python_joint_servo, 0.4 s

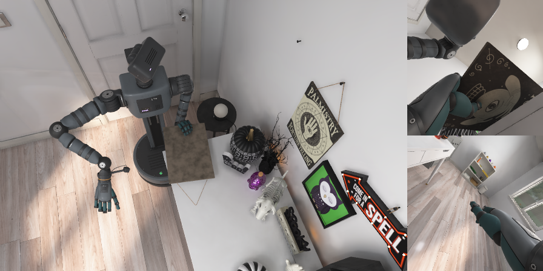R joints 102 71 -121 117 -150 60 -101, 486 -321 845, 17 -20 -96, 96 -18 21, 0, tips 65 96 80, 23 80 105, 5 84 111, -13 79 106, -31 68 91. L joints -34 14 -29 76 18 110 -29, 203 151 805, 95 12 28, 27 4 -96, 4, tips 14 -34 125, 16 -53 125, 4 -53 124, -12 -54 121, -28 -54 110. Torso joints 648. Camera 984 -20 2317, -44 16 -89, 30 96 2
right.servo_j([1.781, 1.235, -2.114, 2.037, -2.617, 1.048, -1.769])
right.gripper.move(0.000)
right.move_thumb(0.065, 0.096, 0.080)
right.move_index(0.023, 0.080, 0.105)
right.move_middle(0.005, 0.084, 0.111)
right.move_ring(-0.013, 0.079, 0.106)
right.move_little(-0.031, 0.068, 0.091)
left.servo_j([-0.594, 0.243, -0.498, 1.324, 0.315, 1.911, -0.506])
left.gripper.move(0.004)
left.move_thumb(0.014, -0.034, 0.125)
left.move_index(0.016, -0.053, 0.125)
left.move_middle(0.004, -0.053, 0.124)
left.move_ring(-0.012, -0.054, 0.121)
left.move_little(-0.028, -0.054, 0.110)
torso.move(0.648)

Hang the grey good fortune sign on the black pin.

right.servo_j([1.782, 1.235, -2.115, 2.039, -2.618, 1.050, -1.768])
right.move_thumb(0.064, 0.096, 0.079)
right.move_little(-0.032, 0.068, 0.091)
left.servo_j([-0.551, 0.238, -0.489, 1.310, 0.282, 1.975, -0.506])
left.gripper.move(0.000)
left.move_thumb(0.019, -0.068, 0.109)
left.move_index(0.019, -0.036, 0.118)
left.move_middle(0.004, -0.048, 0.121)
left.move_ring(-0.012, -0.053, 0.120)
left.move_little(-0.028, -0.051, 0.109)
